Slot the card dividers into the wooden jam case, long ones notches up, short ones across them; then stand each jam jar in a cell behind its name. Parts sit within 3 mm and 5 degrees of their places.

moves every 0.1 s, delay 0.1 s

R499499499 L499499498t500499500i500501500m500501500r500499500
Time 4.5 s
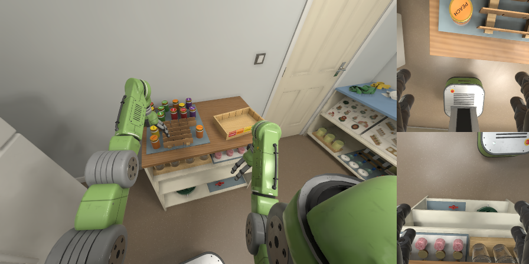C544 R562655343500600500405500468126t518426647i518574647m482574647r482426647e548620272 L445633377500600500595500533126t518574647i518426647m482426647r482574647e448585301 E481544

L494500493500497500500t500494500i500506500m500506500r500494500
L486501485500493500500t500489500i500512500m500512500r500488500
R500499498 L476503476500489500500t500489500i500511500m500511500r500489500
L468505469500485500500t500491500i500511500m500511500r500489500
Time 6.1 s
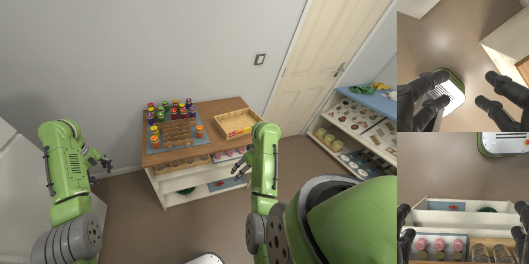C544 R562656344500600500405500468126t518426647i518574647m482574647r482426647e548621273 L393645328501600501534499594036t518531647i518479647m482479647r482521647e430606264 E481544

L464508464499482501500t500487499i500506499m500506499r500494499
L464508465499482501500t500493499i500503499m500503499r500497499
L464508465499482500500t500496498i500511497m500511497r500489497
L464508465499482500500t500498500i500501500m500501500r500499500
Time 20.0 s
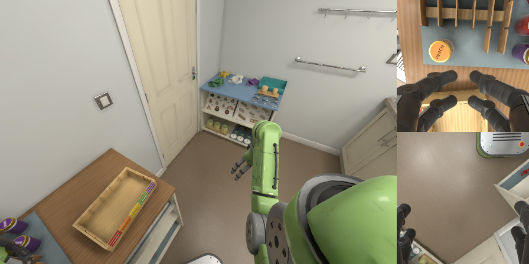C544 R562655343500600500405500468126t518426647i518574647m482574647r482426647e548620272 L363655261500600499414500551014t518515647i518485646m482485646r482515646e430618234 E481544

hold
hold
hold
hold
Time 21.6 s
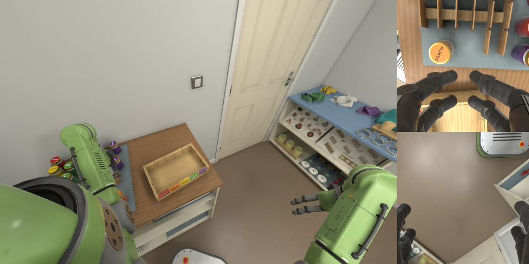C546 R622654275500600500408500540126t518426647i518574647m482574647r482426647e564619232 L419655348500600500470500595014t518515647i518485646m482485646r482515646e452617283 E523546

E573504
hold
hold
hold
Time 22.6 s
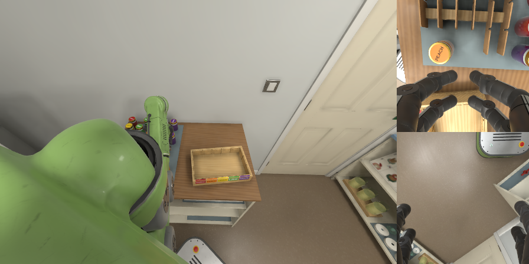C547 R629654235500600500426500567126t518426647i518574647m482574647r482426647e561619213 L460655369500600500502500600014t518515647i518485646m482485646r482515646e470617298 E542547

L468521519
L462525523501501500500
L460526524
L460526524
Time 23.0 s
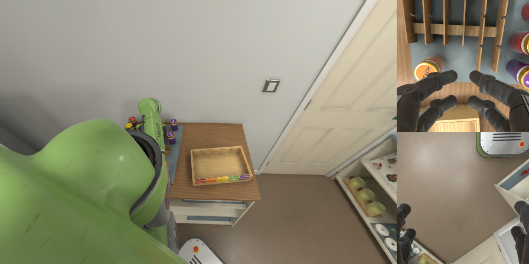C547 R629654235500600500426500567126t518426647i518574647m482574647r482426647e561619213 L446664378500600499503501600014t518515647i518485646m482485646r482515646e464622308 E542547

L460526524
L460525524501501501500
L460525524
L462525524502501501500
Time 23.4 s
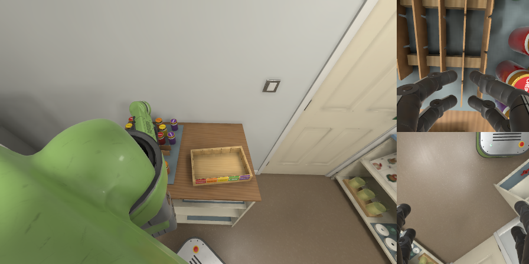C547 R629654235500600500426500567126t518426647i518574647m482574647r482426647e561619213 L430676388500600498504502600014t518515647i518485646m482485646r482515646e456622320 E542547

L467522520
L474516515
L486507507
L496501501
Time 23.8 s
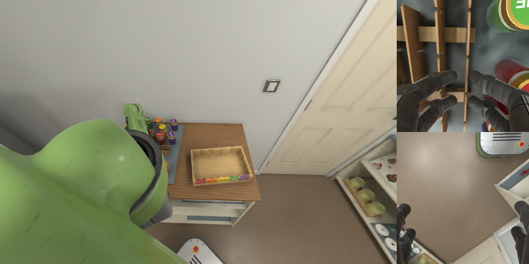C547 R630654235500600500426500567126t518426647i518574647m482574647r482426647e562619212 L417685396500600498505501600014t518515647i518485646m482485646r482515646e449620327 E542547

hold
hold
hold
hold
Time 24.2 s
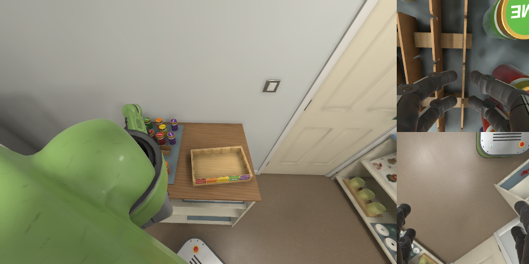C547 R629654235500600500426500567126t518426647i518574647m482574647r482426647e561619213 L417685397500600500505500600014t518515647i518485646m482485646r482515646e449620327 E542547

L501504500
L502507500501501499500
L502509499
L501509498t500496499i500502500m500502500r500498500
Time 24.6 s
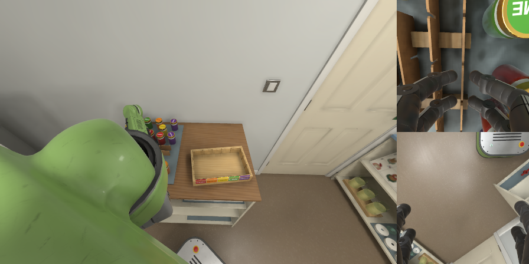C547 R629654235500600500426500567126t518426647i518574647m482574647r482426647e561619212 L418687397501600500506500600014t518515647i518485646m482485646r482515646e450621326 E542547

L500510498t500494499i500504500m500504500r500496500
L500509499
L500505499t500496500i500504500m500504500r500496500
L500502498t500496500i500504500m500504500r500496500
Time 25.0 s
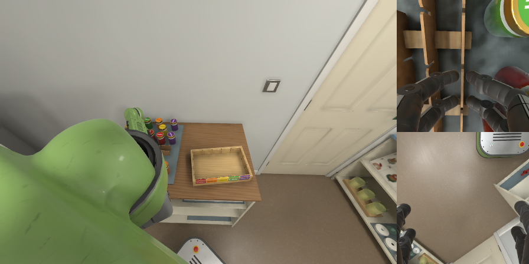C547 R629654235500600500426500567126t518426647i518574647m482574647r482426647e561619213 L417691397501600500506500600005t518510646i518488646m482488646r482512646e449622327 E542547

L500500499t500496500i500504500m500504500r500496500
L500500499t500496500i500504500m500504500r500496500
Lt500501500i500499500m500499500r500496500
L500499498t500496498i500507497m500507497r500494497
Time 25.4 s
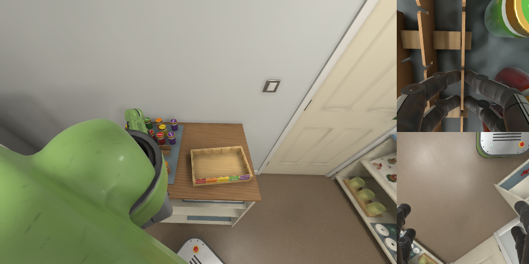C547 R629654235500600500426500567126t518426647i518574647m482574647r482426647e561619213 L417692397500600501506499600000t518507647i518491647m482491647r482508647e449622327 E542547

Lt500487493i500519490m500519490r500483491
L500496499t500480489i500529483m500529483r500474484
L500484499t500479488i500530482m500530482r500472482
L503471498
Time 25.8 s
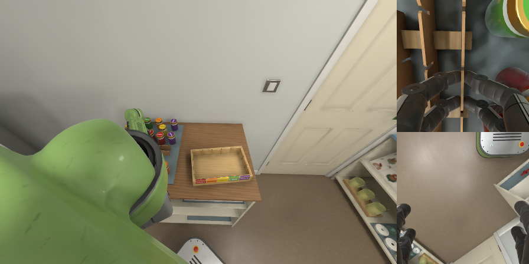C547 R629654235500600500426500567126t518426647i518574647m482574647r482426647e561619212 L418691397501600500506500600000t518506646i518493646m482493646r482506646e450622326 E542547

L516465495500499500500
L531466492
L543475489499498500500
L549484488
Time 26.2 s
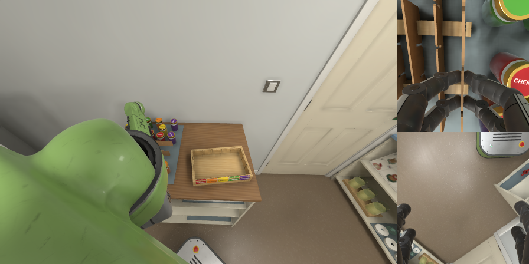C547 R630654235500600500426500567126t518426647i518574647m482574647r482426647e562619212 L426677395500600501504499600000t518506646i518493646m482493646r482506645e456622322 E542547

L552491487499498499500
L553495487499498499500
L553498487499498499500
L553499487499498500500
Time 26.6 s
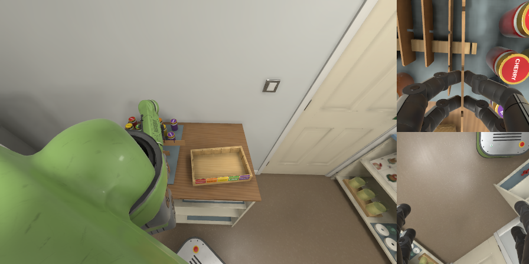C547 R629654235500600500426500567126t518426647i518574647m482574647r482426647e561619213 L448674390500600501501499600000t518506646i518493646m482493645r482506645e465626315 E542547

L553499487499498500500
L553500487499498499500
L552500488500498499500
L552500487500498499500
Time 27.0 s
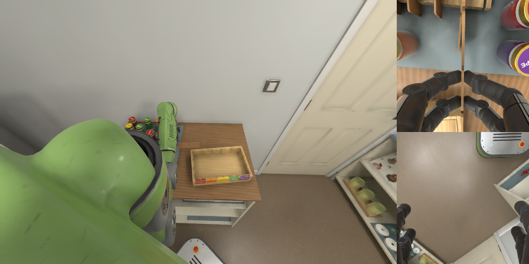C547 R629654235500600500426500567126t518426647i518574647m482574647r482426647e561619213 L470674385500600500498500600000t518506646i518493646m482493645r482506645e474628309 E542547

L552499487
L552499488499498499500
L552500488
L552500488500498500500
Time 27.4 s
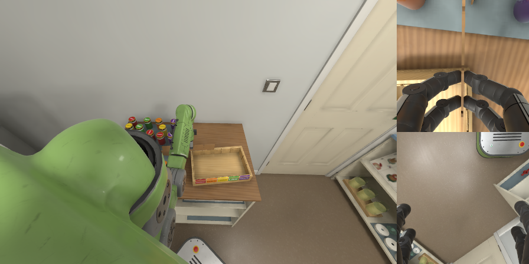C547 R629654235500600500426500567126t518426647i518574647m482574647r482426647e561619213 L493674381500600500495500600000t518506646i518493646m482493645r482506645e480630307 E542547

L552500487500498499500
L551499487500498499500
L551499487500498499500
L550499488
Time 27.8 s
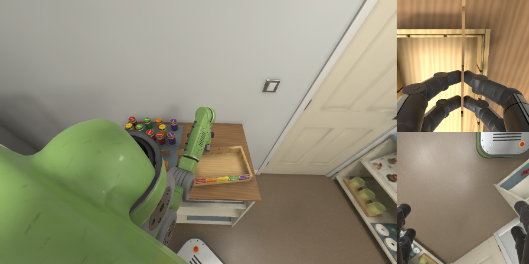C547 R629654235500600500426500567126t518426647i518574647m482574647r482426647e561619213 L515674376499600500493500600000t518506646i518493646m482493645r482506645e488631306 E542547

L542499490500499499500
L532499492
L517499496500499499500
hold
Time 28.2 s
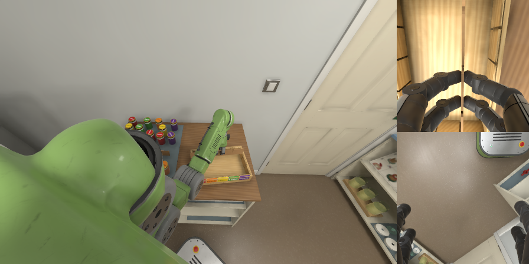C547 R629654235500600500426500567126t518426647i518574647m482574647r482426647e560619213 L532674372499600500491500600000t518506646i518493646m482493645r482506645e494630308 E542547

L499499499
hold
hold
L498500499500501498500
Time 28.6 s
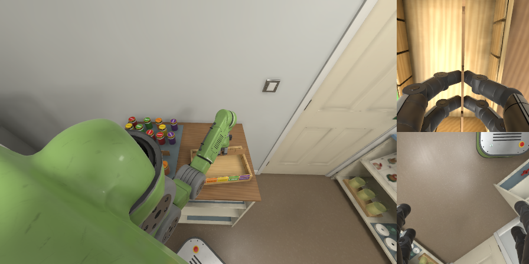C547 R629654235500600500426500567126t518426647i518574647m482574647r482426647e561619213 L532674372500600500491500600000t518506646i518493646m482493645r482506645e494630308 E542547

L496500499500501496500
L495501499501501496500
L495502499501501496500
L496506499
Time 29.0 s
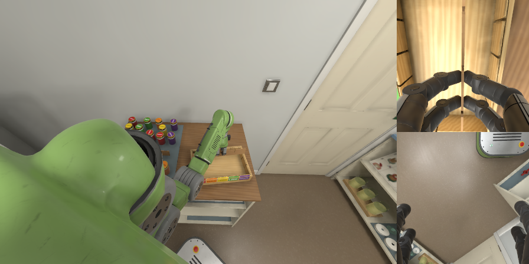C547 R629654235500600500426500567126t518426647i518574647m482574647r482426647e561619213 L531675372505600501492500600000t518506646i518493646m482493645r482506645e491632306 E542547

L498510499500500499500
L501509500
L503506500
L503506499500500502500
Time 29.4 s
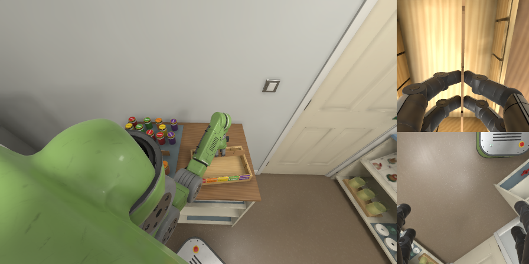C547 R629654235500600500426500567126t518426647i518574647m482574647r482426647e561619213 L531678372506600501492500600000t518505646i518493645m482493646r482506646e491634306 E542547

L502506499500500504500
L498503499500500503500
L496501499500500502500
L497502499
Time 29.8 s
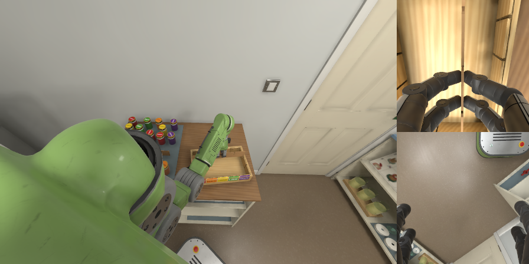C547 R629654235500600500426500567126t518426647i518574647m482574647r482426647e561619212 L532680372502600500492500600000t518505646i518493646m482493646r482506645e492633306 E542547

L498504499
L498503500
hold
hold
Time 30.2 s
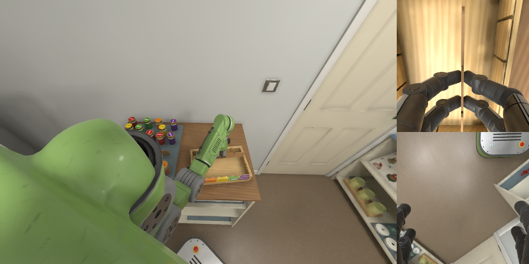C547 R629654235500600500426500567126t518426647i518574647m482574647r482426647e560619213 L532681372501600500492500600000t518505646i518493646m482493646r482506645e492634306 E542547

hold
L499508499
L500516499
L500519499
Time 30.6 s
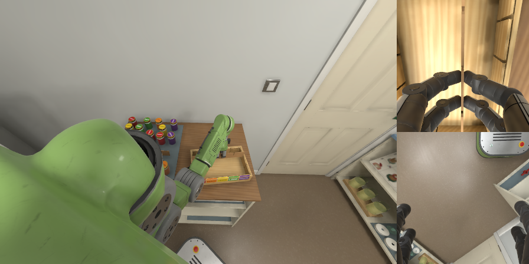C547 R629654235500600500426500567126t518426647i518574647m482574647r482426647e560619213 L532684372501600500492500600000t518505646i518493646m482493646r482506645e492635306 E542547

L499518499
L499514500
L499510500
L499505499
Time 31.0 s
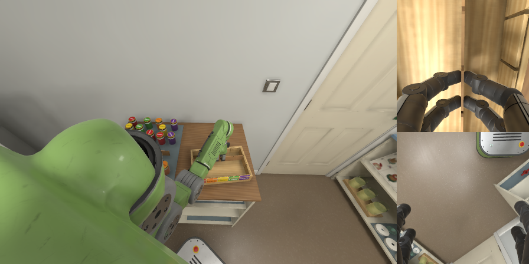C547 R629654235500600500426500567126t518426647i518574647m482574647r482426647e561619213 L532691372501600500492500600000t518505646i518493646m482493646r482506645e492637306 E542547

Lt500484492i500523488m500522488r500478488
Lt500495498i500508497m500508497r500492497
Lt500501500i500499500m500499500r500501500
Lt500501500i500499500m500499500
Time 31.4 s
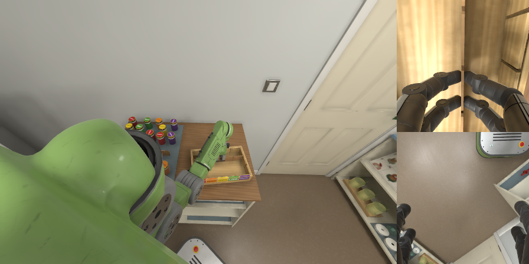C547 R629654235500600500426500567126t518426647i518574647m482574647r482426647e561619213 L532691372501600501492499600000t518507646i518492646m482492646r482507646e492637306 E542547

L499502499t500501500i500499500m500499500r500501500
Lt500502500i500498500m500498500r500502500
Lt500506500i500495500m500495500r500505500
Lt500506500i500494500m500494500r500506500
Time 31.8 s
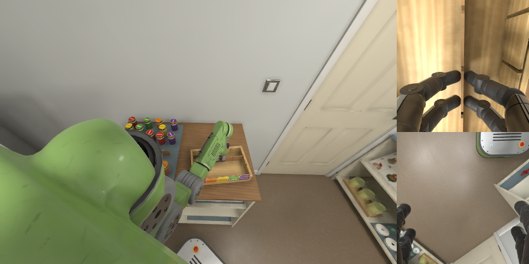C547 R629654235500600500426500567126t518426647i518574647m482574647r482426647e561619213 L532692372501600500492500600005t518510646i518489646m482489646r482510646e492637305 E542547

Li500497500m500496500
Lt500502500
hold
hold
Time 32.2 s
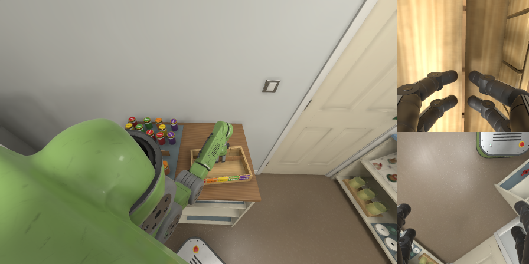C547 R629654235500600500426500567126t518426647i518574647m482574647r482426647e561619213 L532692372501600500492500600013t518514646i518485646m482485646r482515646e492637305 E542547

L500485500
L498470500
L492462500i500499500
L482464501
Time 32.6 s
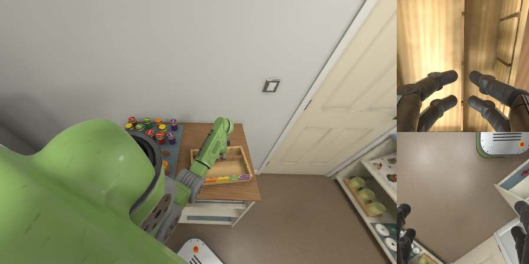C547 R629654235500600500426500567126t518426647i518574647m482574647r482426647e561619212 L531682372501600501492499600013t518515646i518485646m482485646r482515646e492634306 E542547

L466477503499501500500
Re501501500 L452492505499502500500e482494496
L445501507
L445503507500502501500
